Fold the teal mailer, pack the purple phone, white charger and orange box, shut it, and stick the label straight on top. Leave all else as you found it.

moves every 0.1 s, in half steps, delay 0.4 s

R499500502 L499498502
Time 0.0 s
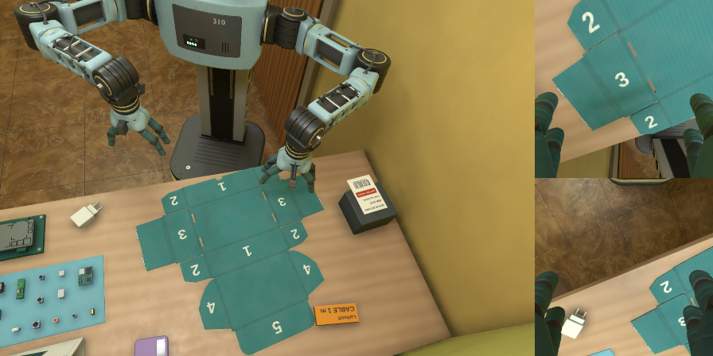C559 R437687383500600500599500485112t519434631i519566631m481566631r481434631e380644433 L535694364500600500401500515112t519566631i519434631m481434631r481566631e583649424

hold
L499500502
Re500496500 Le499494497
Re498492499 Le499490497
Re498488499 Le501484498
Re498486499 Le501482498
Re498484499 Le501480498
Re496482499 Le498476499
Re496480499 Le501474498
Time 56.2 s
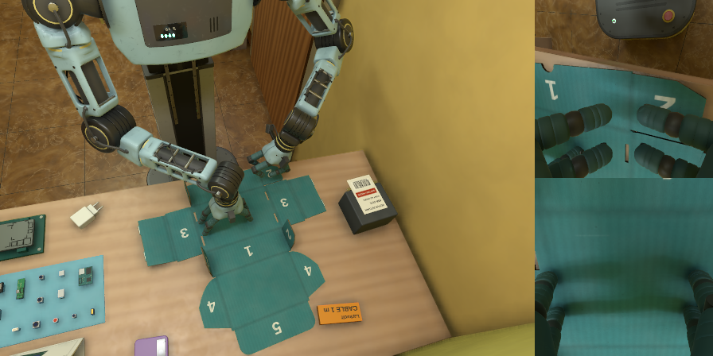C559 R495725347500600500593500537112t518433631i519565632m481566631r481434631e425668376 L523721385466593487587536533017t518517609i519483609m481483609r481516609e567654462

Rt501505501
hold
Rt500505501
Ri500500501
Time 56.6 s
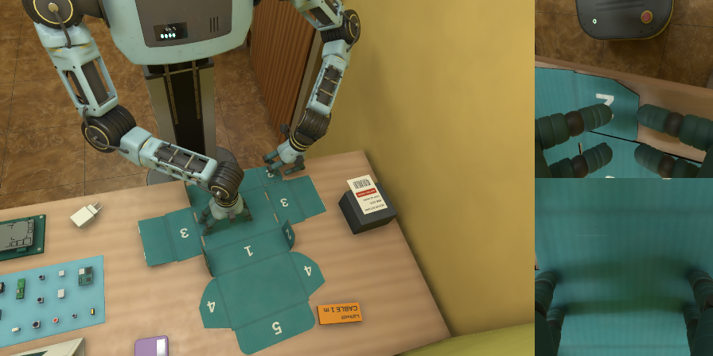C559 R495725347500600500593500537112t518433631i519565632m481566631r481434631e425668376 L533725389470595489589532534017t518517609i519483609m481483609r481516609e569650465

hold
Ri500501501 L499500497
hold
hold
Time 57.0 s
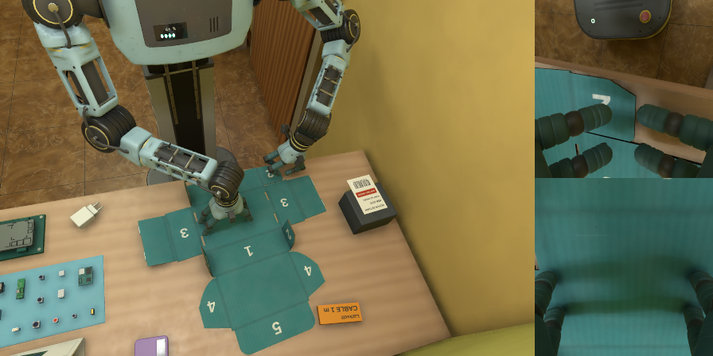C559 R495725347500600499593500537112t519434631i519566630m481566631r481434631e425668376 L533725389471595489589531534017t518517609i519483609m481483609r481516609e569650465

hold
L498520499506500487500
Ri500499500 L498536499510500476500
L497534497508500475500
L494520494506500483500
Rt500505502 L488508492
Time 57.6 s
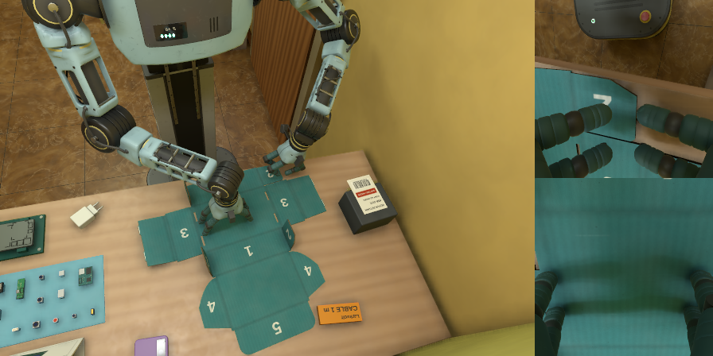C559 R495725347500600499593500537112t519434631i519567631m481566631r481434631e425668376 L533725389471595489589531534017t518517609i519483609m481483609r481516609e569650465

L480504489500500500500
L482502492496500513500r500501501
L487500494491500528500
Ri500498500 L491498497485500539500t500500501
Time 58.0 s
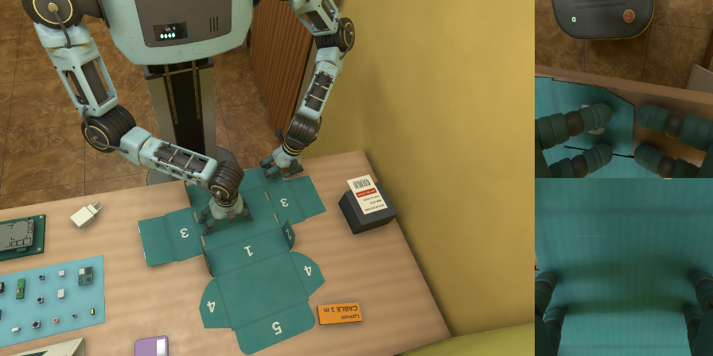C559 R495725347500600499593500537112t519434631i519567631m481566631r481434631e425668376 L533730389483598493592518535017t518516608i519483609m481483609r481516608e566654462

L492496497484500543500
Ri500498501 L493494496487498532500t500499501r500498501
Rt500506503m500498500r500503502 L493490496
L491484495t501498501
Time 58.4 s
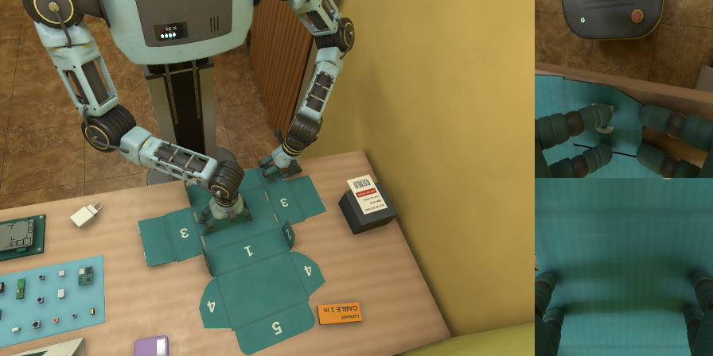C559 R495725347500600499593500537112t519433631i519566631m481566631r481434631e425668376 L531729388475596491590527534018t518518609i519483609m481483609r481518608e566654462

Rr500504502 L489478494r500497500
L486470491499500502500t500496499
L480464489r500495499
L471456486t500495498
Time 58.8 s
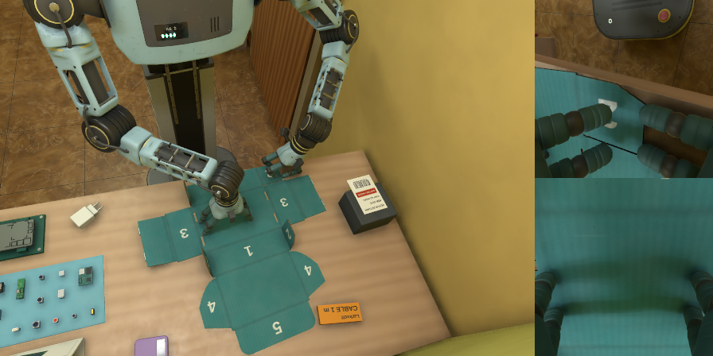C559 R495725347500600499593500537112t518433631i519566631m481566631r481433631e425668377 L531728388460590485584543533019t518519610i519483609m481483609r481519610e568651466

Rm500499501r500505501 L458452480t500495498r500494498
Rt501507502 L442454472t500495498r500494498
L425460466t500498499
Rt501508502r500506502 L411480462r500495500
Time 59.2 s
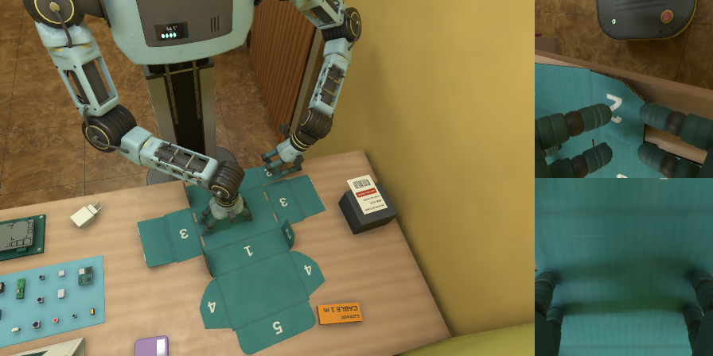C559 R495725347500600499593500537112t518433631i519566631m481565631r481433631e425668376 L529723388460590485584543533019t519519611i519483609m481483609r481519611e569649466

Rm500499501 L406502460t500504502r500497503
L411528464501502504500t500506504r500500505
L422550468498502506500t500508505r500503505
Rt501507503i500497502 L439562475r500506506
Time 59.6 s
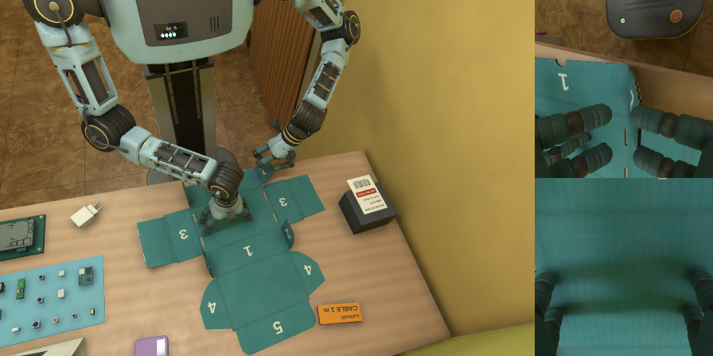C559 R495725347500600499593500537112t518433631i519566631m481566631r481433630e425668376 L521714385460590484584543533012t519511606i519483609m481483609r481514605e569650464

L456558481496500507500t500502501r500505504
L472548489t500500499r500505502e468520494
Ri500496502r500505503 L485534493t500499499r500504501
L493518496
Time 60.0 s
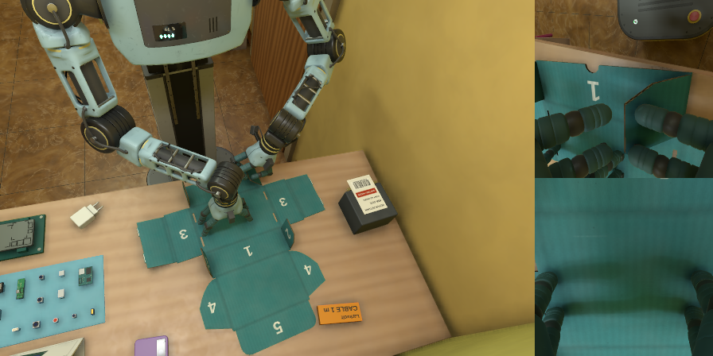C559 R495725347500600499593500537112t518434631i519567631m481567631r481434631e425668376 L506718379459590484584544533017t519517609i519483609m481483609r481512608e561660457

hold
Ri500496501m500498501r500506502 L498506499r500503501
hold
Lr500504502
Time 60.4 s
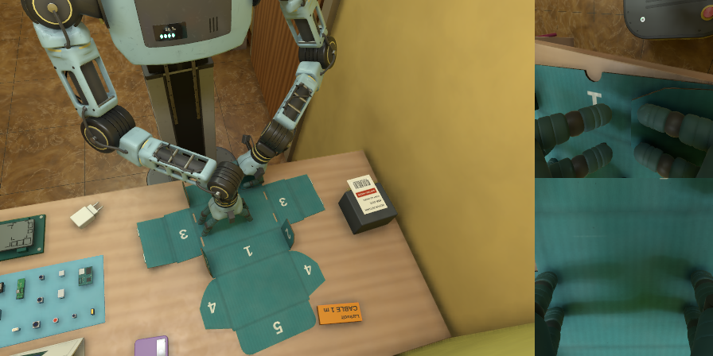C559 R495725347500600500593500537112t518434631i519567631m481566631r481434631e425668376 L501725377457588483583547532017t519517609i519483609m481483609r481516610e555664455

Lt500501501
L504482501503500499500t500512503i500490502m500490502r500516504
Rr500507502 L511444506504498495500t500517506i500488504m500488504r500520506
L525416508506496489500t500516505r500520505
L540408513508496484500t500504502r500514503
L546424513510498476500
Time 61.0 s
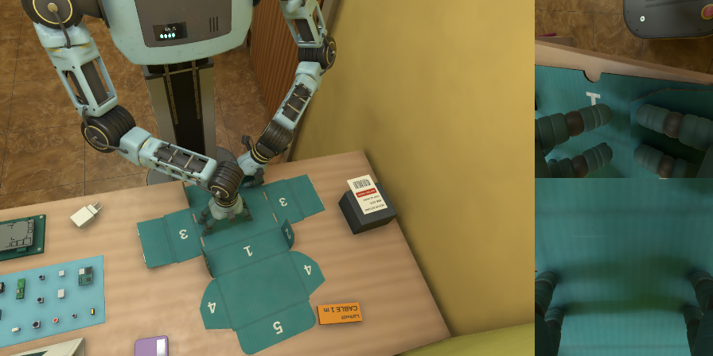C559 R495725347500600499593500537112t519434631i519566631m481566631r481433631e425668376 L501726377457589483583547532017t519517608i519483609m481483609r481516609e555664455

Ri500496502 L549452510515500469500t500499499i500499500r500503499
L548476508517500461500t500499499r500498498
L547490503518500458500r500497497
Rt501508502 L546498503518500460500r500498498
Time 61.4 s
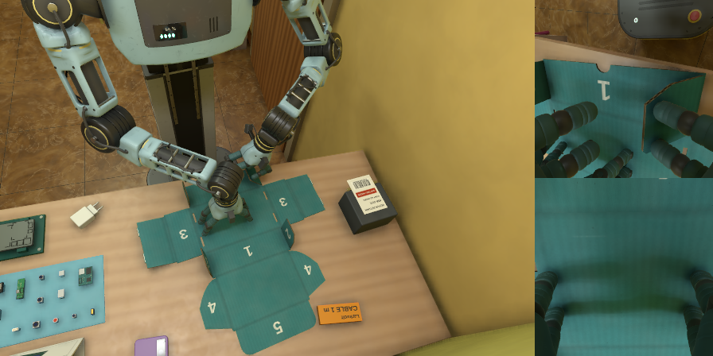C559 R495725347500600499593500537112t519434631i519567631m481566631r481434631e425668376 L505713379463592485585540535041t519530614i519472613m481472613r481532615e559661455

Ri500495501 L542506501516500463500
L531518502512500470500
L519536500
Rt500507503i500495502 L509538499
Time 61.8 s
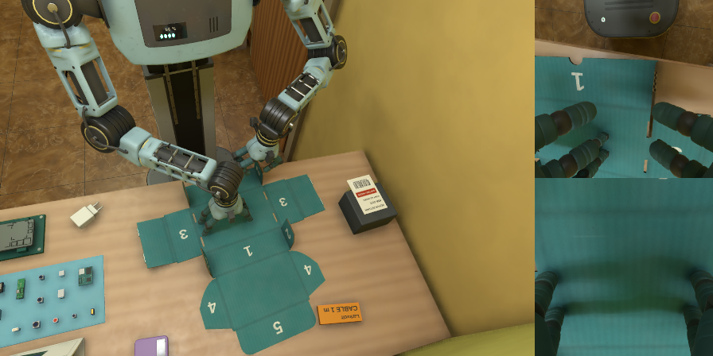C559 R495725347500600499593500537112t519434631i519567631m481566631r481434631e425668376 L514709380484598493591517537041t519529613i519472613m481471613r481529613e561660450

Rr500507503 L503528499
hold
hold
hold
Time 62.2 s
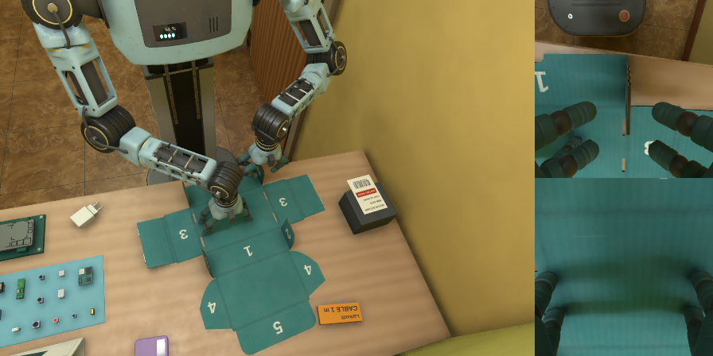C559 R495725347500600499593500537112t519434631i519566630m481566631r481434631e425668376 L519712381499600500593501538041t519529613i519472613m481471613r481528613e560661445

hold
Ri500495503
hold
L503500499
Ri500494502
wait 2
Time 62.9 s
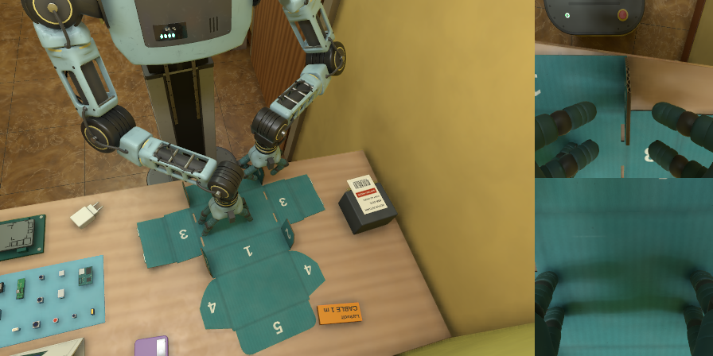C559 R495725347500600499593500537112t519434631i519566631m481566631r481434631e425668376 L519715381500600500593500538041t519529613i519472613m481471613r481528613e560661445

Rt501506502 Lt500495506i500505504
Lt500493507
Lt500493507
Ri500494502m500498500 Lt500493506i500505503
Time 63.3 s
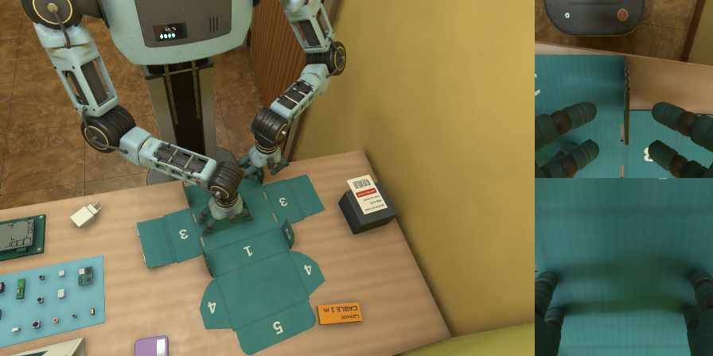C559 R495725347500600499593500537112t519434631i519566631m481566631r481434631e425668376 L519715381500600500593500538041t519529613i519472613m481471613r481528613e560661446

Lt500492505i500505503
Rt500506503m500498500 Lt500492505i500505503
Lt500492504i500505503
Rt500507503m500498501 Lt500491504i500506503
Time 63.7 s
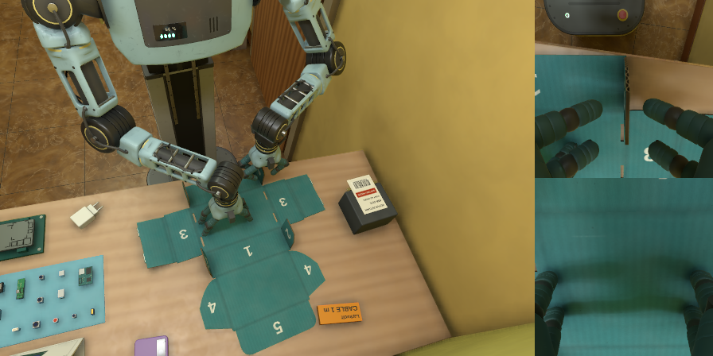C559 R495725347500600499593500537112t519434631i519566631m481566631r481434631e425668376 L519715381500600500593500538030t519522620i519476617m481471613r481528613e560661446

Rr500508502 Lt500491503i500506502
Rt500507502 Lt500491501i500506502
Li500506502
Li500506502
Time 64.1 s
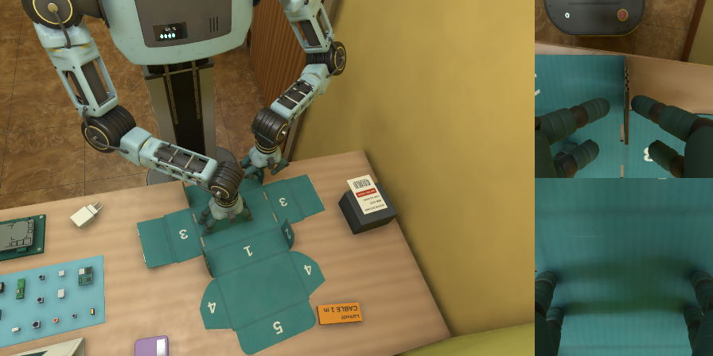C559 R495725347500600499593500537112t519434631i519566631m481566631r481433631e425668376 L519715381500600500593500538015t519513627i519482620m481471613r481528613e560661446

Lt500497499i500506502
Rr500507503 Lt500495498i500506501
Rm500498502 Lt500494498i500506501
Lt500492497i500506501
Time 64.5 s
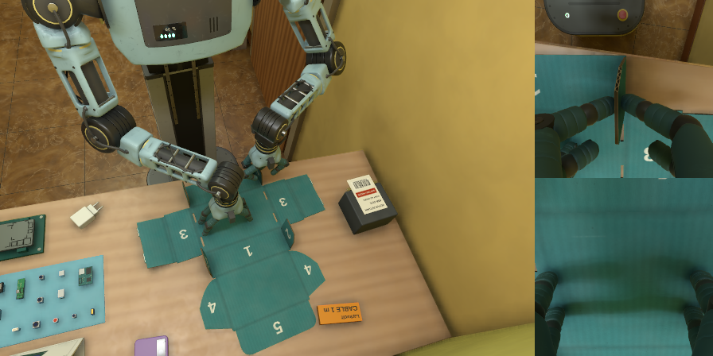C559 R495725347500600500593500537112t518434631i519566631m481566631r481434631e425668376 L519715381500600500593500538001t519504629i519487623m481471613r481528613e560661446

Lt500492496i500506501
Lt500492496i500506501
hold
L504500495
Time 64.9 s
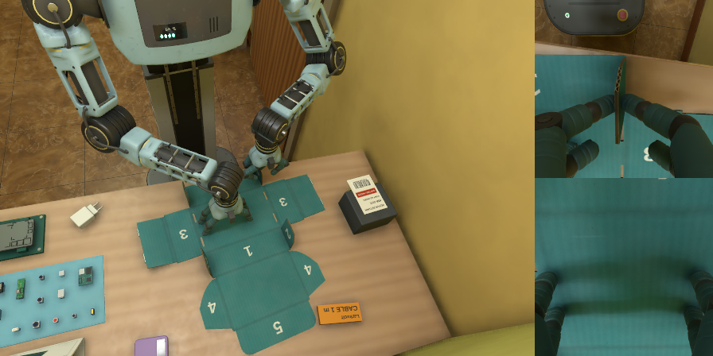C559 R495725347500600500593500537112t518434631i519566631m481566631r481434631e425668376 L519714381500600500593500538000t519503629i519488627m481471613r481528613e560661445

L506496489
L508494482
Rt501507502i500493503m500497500 L509492478503500499500
L511492472
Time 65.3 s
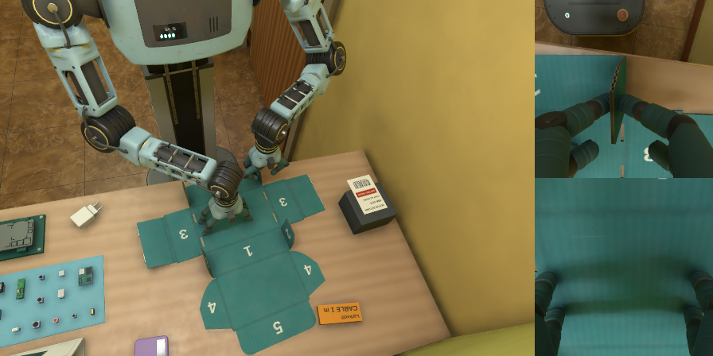C559 R495725347500600499593500537112t518434631i519566631m481566632r481434631e425668376 L519715381500600500593500538000t519501628i519486631m481471613r481528613e560661445

L516492465
Rr500507503 L518492460
L518496458
L518500458
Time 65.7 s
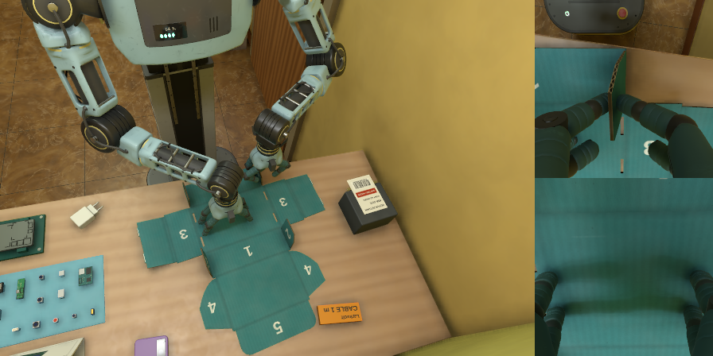C559 R495725347500600499593500537112t519434631i519566631m481566631r481434631e425668376 L520713379500600500593500538000t519500628i519485632m481471613r481528613e560661444

L516506457
Rt500506502r500507502 L516512459
L515518461t500505502
L514522465
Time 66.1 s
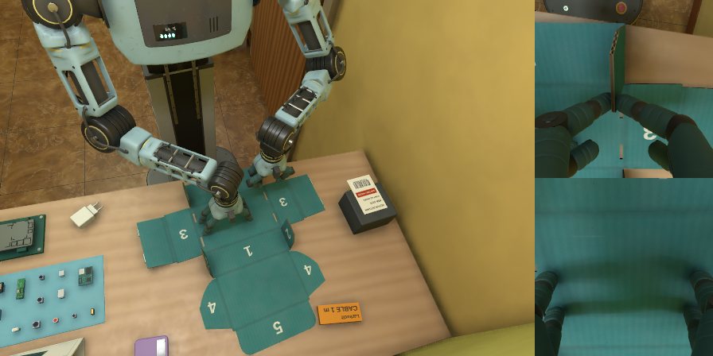C559 R495725347500600499593500537112t519434631i519566631m481566631r481434631e425668376 L523712372500600501593499538000t519500628i519485632m481471613r481528613e559661439

Rt500505503m500498502 L512520470
hold
hold
Rm500498501
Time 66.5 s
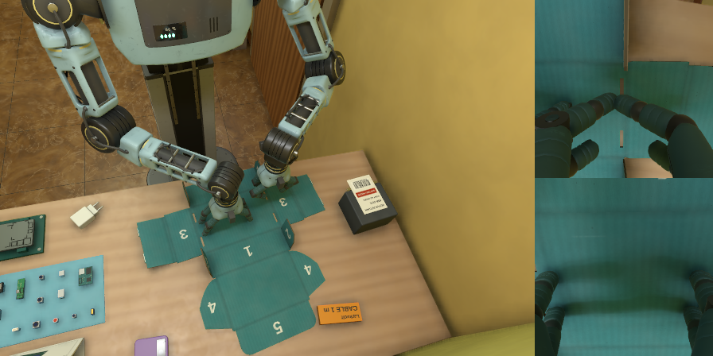C559 R495725347500600500593500537112t519435631i519566631m481566631r481434631e425668376 L525714366500600501593499538000t519501628i519488631m481471613r481528613e558661434

Ri500494502
R501500498500500500500t500506502
hold
Rt500505501
Ri500496501m500499500r500503501
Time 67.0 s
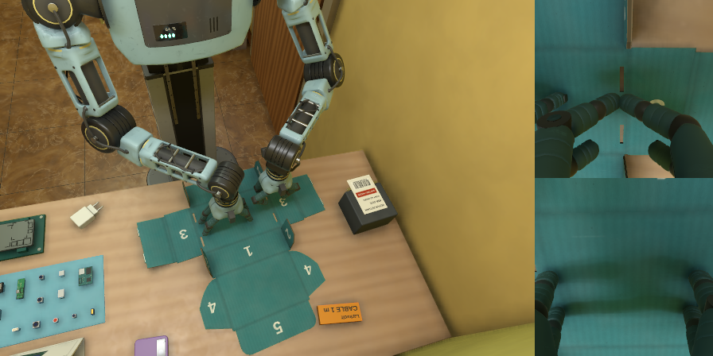C559 R495725347500600500593500537112t519434632i519566631m481566632r481434631e425668376 L527716363500600501593499538000t519503629i519490631m481471613r481528613e557661432

Rt500502500i500497501r500502501
R496508505t500501500i500498501r500501501 L497500501
R493520508t500499500i500499501r500500501 L499504497
R491528509i500499500r500499500 L500508494498500499500
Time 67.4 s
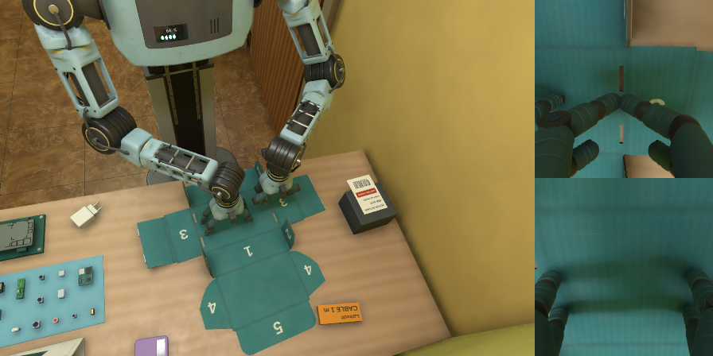C559 R496724346500600500593500537110t519437632i519563632m481565632r481438632e425668376 L527716362500600501593500538000t519503629i519490631m481471613r481528613e557661432

R491528509t500499500i500500499m500501500 L503514491
Ri500501500 L504518489
Rt500499499i500501500r500500499 L504520487
Ri500501500 L502518488
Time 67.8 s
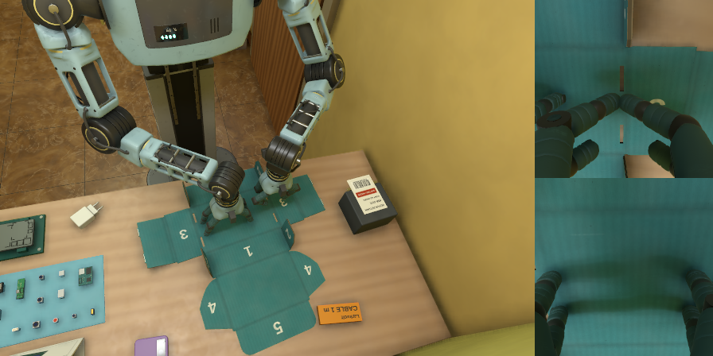C559 R496725347500600499593500537110t519437632i519563632m481565632r481437633e425668376 L527717362500600501593500538000t519503629i519490631m481471613r481528613e557661432

Rt501498499r500499500 L501512492
Ri500501500 L499506496
Rm500499500
hold
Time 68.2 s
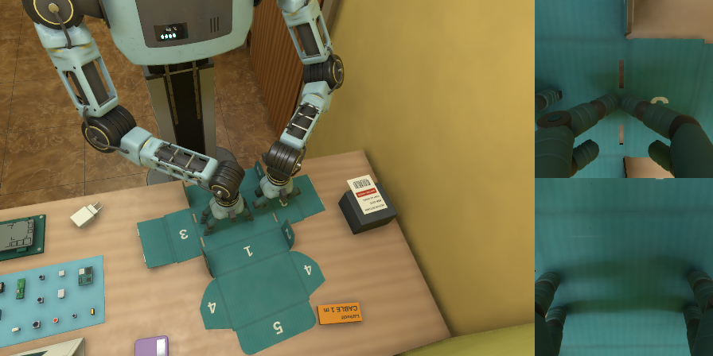C559 R496725347500600499593500537112t518436631i519565631m481566631r481435632e425668377 L528720360500600500593500538000t519503629i519490631m481471613r481528613e557661431

hold
hold
Rt501500501r500501500
hold
